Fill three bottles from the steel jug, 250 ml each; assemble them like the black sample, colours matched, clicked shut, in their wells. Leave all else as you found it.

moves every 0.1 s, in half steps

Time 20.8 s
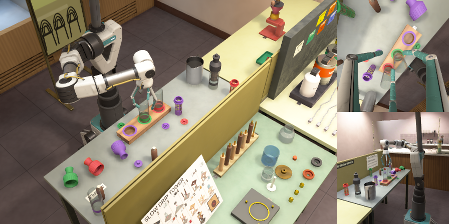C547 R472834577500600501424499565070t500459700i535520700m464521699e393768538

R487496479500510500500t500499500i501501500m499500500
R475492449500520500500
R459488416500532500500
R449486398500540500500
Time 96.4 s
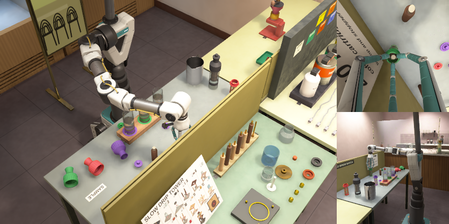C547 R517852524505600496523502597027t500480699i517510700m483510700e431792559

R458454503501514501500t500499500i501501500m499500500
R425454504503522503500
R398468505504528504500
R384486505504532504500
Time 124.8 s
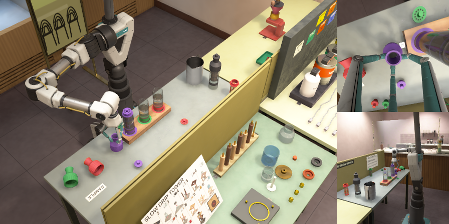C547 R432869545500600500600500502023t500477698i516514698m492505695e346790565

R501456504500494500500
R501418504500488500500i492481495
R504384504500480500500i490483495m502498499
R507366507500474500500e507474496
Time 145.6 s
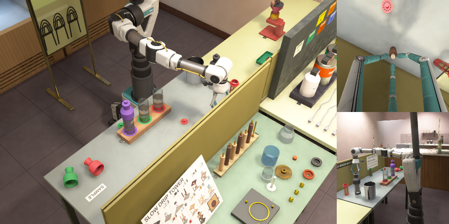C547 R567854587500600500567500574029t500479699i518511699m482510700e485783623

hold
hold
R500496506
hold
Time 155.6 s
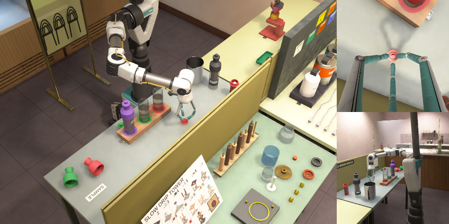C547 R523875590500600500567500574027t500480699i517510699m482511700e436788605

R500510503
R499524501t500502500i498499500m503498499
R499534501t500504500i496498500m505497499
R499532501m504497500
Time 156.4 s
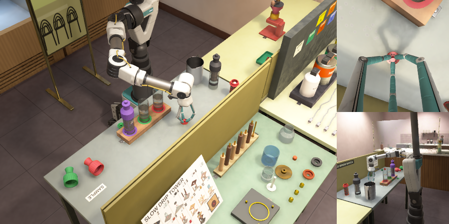C547 R523881590500600500567500574012t500488699i511506699m489506699e436791605

Rt500504500i496498500m500500501
Rt500501500i497499499m503499499
Rt500506497i491495496m510495496
Rt500511495i485491493m517491493
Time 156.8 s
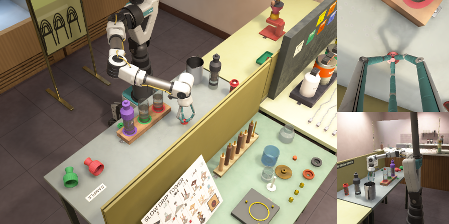C547 R523881590500600500567500574010t500489699i509506699m490506699e436791605

Rt500513495i483490492m518490492
R500492503t500512496
R504472507
R513446513
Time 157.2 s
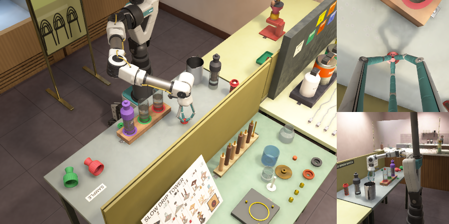C547 R523879591500600500568500574008t500490698i509505699m490506699e436791605

R541428530
R568422548
R592428564
R599434571
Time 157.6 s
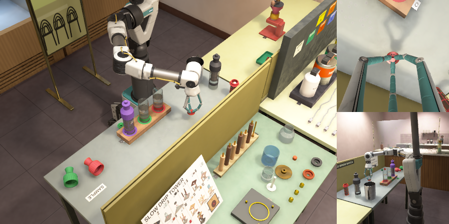C547 R535867598500600500568500574008t500490698i509505699m490506699e444786606

R602440574
R602442574e598474530
R602442574e597476536
R602444574e599472543
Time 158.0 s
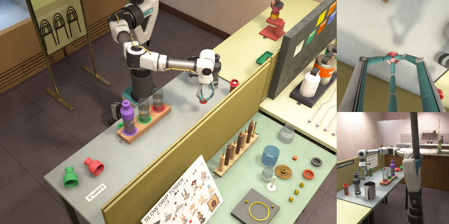C547 R552857610500600500567500574008t500490698i509505699m490506699e461781611

R603444575e603476550
R603446575e600480555
R603448575
R604450577
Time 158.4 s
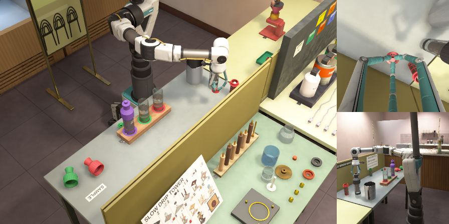C547 R570849623499600500568500574008t500490698i509505699m490506699e479777620

R604452577
R604458579
R606468581
R602482579
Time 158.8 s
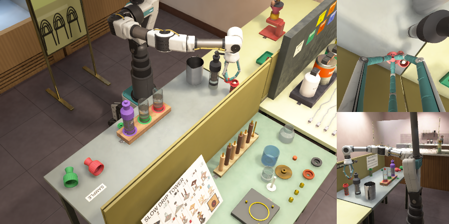C547 R589842636499600500568500574008t500490698i509505699m490506699e497775635

R582502565
R556518545
R530520524
R514514511
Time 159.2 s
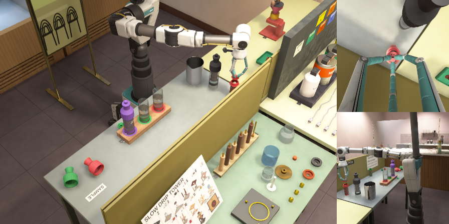C547 R598845643499600500568500574008t500490698i509505699m490506699e509778650

hold
hold
hold
R496510504
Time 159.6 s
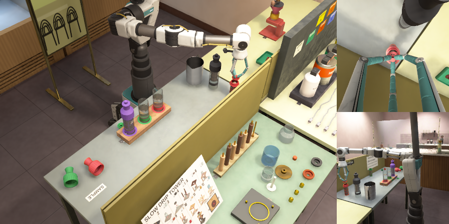C547 R599845643500600500567500574008t500490698i509505699m490506699e509779650

R496522504
R496532504
R497530503
R499524504
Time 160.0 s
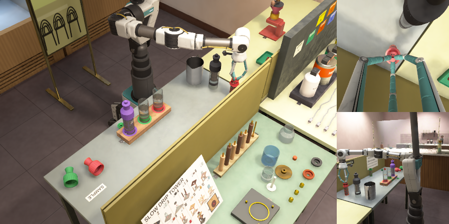C547 R599850643500600500567500574008t500490698i509505699m490506699e509781649

R499516504
R499512504
R499510504
R497514503
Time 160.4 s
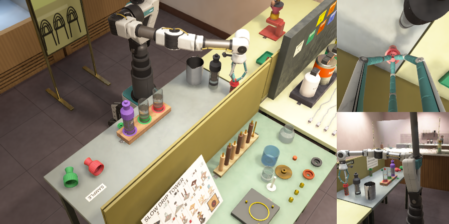C547 R599853643500600500568500574008t500490698i509505699m490505699e509782648

R497518503
R499524501
R499530501
hold
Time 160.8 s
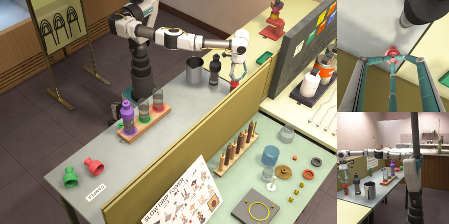C547 R598853643501600500568500574008t500490698i509505698m490506698e509783648

R500530503
hold
R500528503
hold
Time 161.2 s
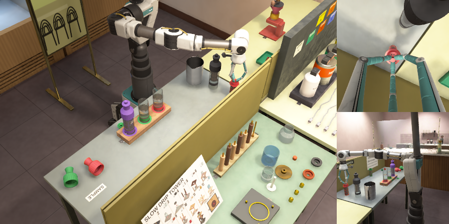C547 R598853643501600500568500574008t500490698i509505698m490505698e509783649

hold
R500506503
R496484501
R483456494
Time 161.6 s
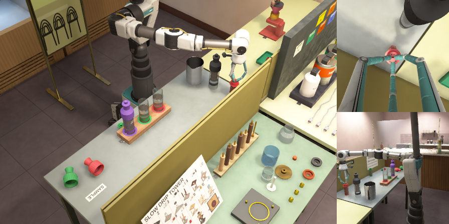C547 R598853643500600500567500574008t500490698i509505698m490506698e509783649

R462428487
R431414476
R404424469
R386436462
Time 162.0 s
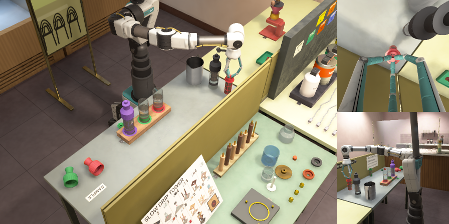C547 R587840638500600499568500574008t500490698i509505698m490506698e499775638

R378442463
R376444469
R377446473
R377446473
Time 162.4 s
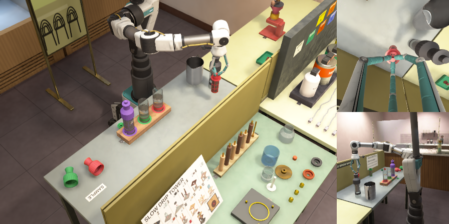C547 R566831632501600499568500574008t500490698i509505698m491506698e479768623

R377446476
R377446476
R376446477
R376446477e387482469
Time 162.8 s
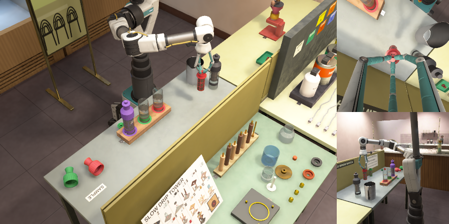C547 R544822627501600499568500574008t500490698i509505698m491506698e460765614

R376444477
R377444476
R378444477
R377446476
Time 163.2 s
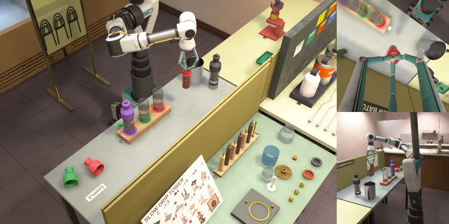C547 R523812623501600500567500574008t500490698i509505698m491506698e440762610

R377448476
R374450473e384494503
R376456471e380492510
R376464469
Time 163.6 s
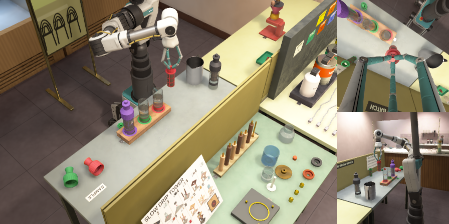C547 R501804617501600499567500574008t500490698i509505698m491506698e420761610

R383480467
R410500472
R441516480
R469518491
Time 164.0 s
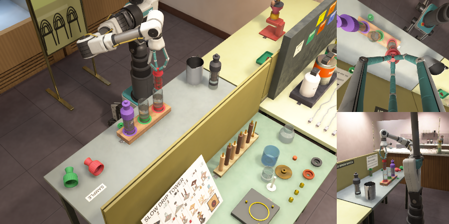C547 R486805612501600500568500574008t500490698i509505698m491506698e405765612

R487512499
hold
R500500503
hold
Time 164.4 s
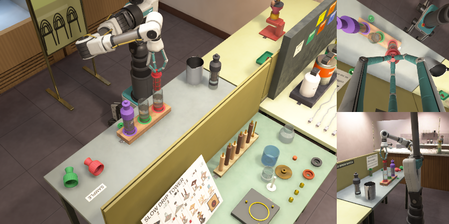C547 R485806612500600500568500574008t500490698i509505698m491506698e403766612

hold
hold
hold
R501496504
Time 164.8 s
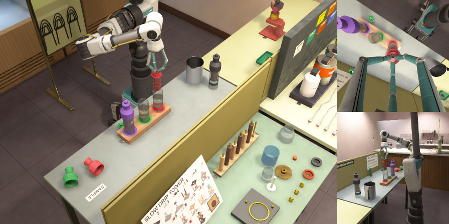C547 R485806612500600500568500574008t500490698i509505698m491506698e403766612

hold
hold
hold
R501514501499500499500
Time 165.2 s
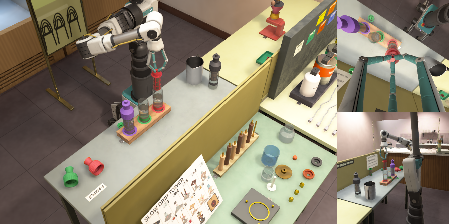C547 R486806612500600500568500574008t500490698i509505698m491506698e403766612

R501532501497500497500
R501552501
R499560501
R500564503
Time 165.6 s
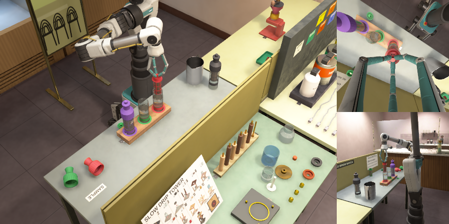C547 R486815611501600499568500574008t500490698i509505698m491506698e401770611

R500568503
R500568503e479522501
R500568503
R500560503
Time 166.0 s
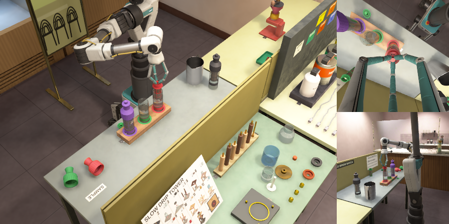C547 R486827611501600499568500574008t500490698i509505698m491506698e399773611

R500552503
R500538503
R500524503t500509497i487493495m512493495
R500512503t500503499i496498499m504497499
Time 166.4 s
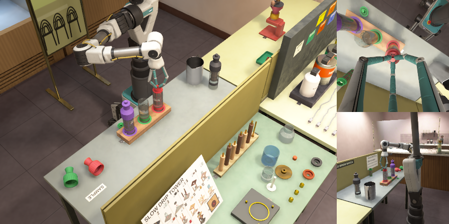C547 R486834611501600499567500574009t500490698i509505698m490506698e398776611

R500506503t500499500i501500500m499500500
R500502503t500499500i501500500m499501500
Rt500498500i502501500m499501500
Rt500498500m498501500
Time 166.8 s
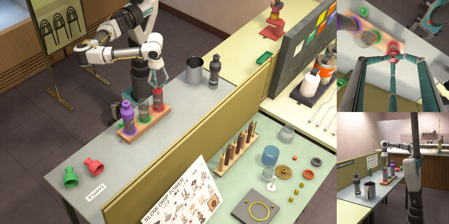C547 R486835611501600499568500574013t500487699i511507699m488507699e398777611

Rt500495500i504503500m496502500
Rt500495500i504503500
Ri504502500m497502500
Rt500498501
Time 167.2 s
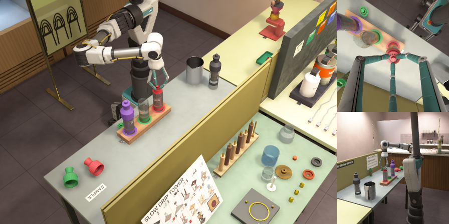C547 R486835611501600499568500574023t500482699i515509699m484509699e398777611

Ri502500501
Rt500499501
Rm499500500
Ri501501500
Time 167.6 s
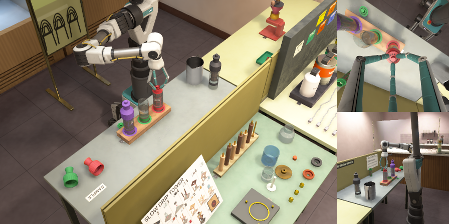C547 R486835611501600499568500574025t500481700i516509699m484509699e398777611

R499490504
R493468501
R479446496t500499499i501501500m499501500
R445444484t500499500
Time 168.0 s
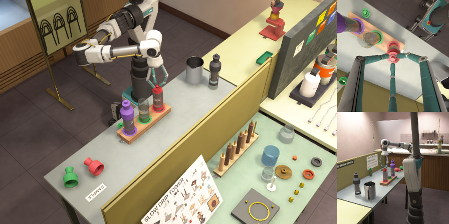C547 R484829611501600499567500574027t500480699i517510699m483510699e397776611

R410462474
R387490469497494500500
R381518466496488501500
R386538464494482503500
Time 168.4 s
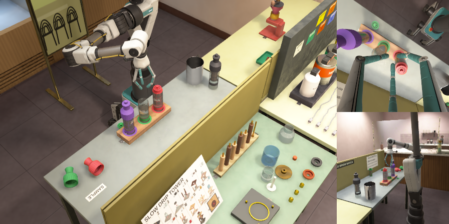C547 R465829605502600497564501577028t500480700i518511699m482510699e383782617

R390552463494482503500
R395562460494480503500
R401570457492480503500
R411578453492480503500
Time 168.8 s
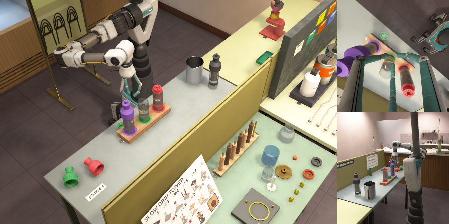C547 R448840597501600494555504583028t500480700i518511699m482510699e367791626

R420584450492482503500e440548556
R432594449494482503500e453542549
R445602453494482503500e462536541
R462612462493480501500e472524534
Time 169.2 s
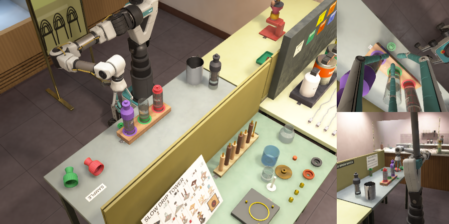C547 R436857588501600491545508589028t500480700i518511699m482510699e359799635

R475612474493482501500e476514527
R486596486493488501500e484510518
R494572494496494501500e490506510
R499542499
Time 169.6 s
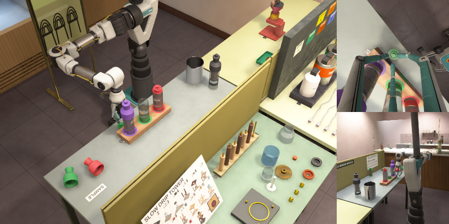C547 R434873584500599488539511592028t500480700i518511699m482510699e356800638

hold
R501504501
hold
R500498503
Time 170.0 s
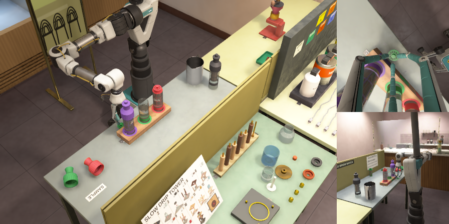C547 R434875584500599488539511592028t500480700i518511699m482510699e356800638

hold
hold
R500510503
R501524501t500503500i498498500m502499500
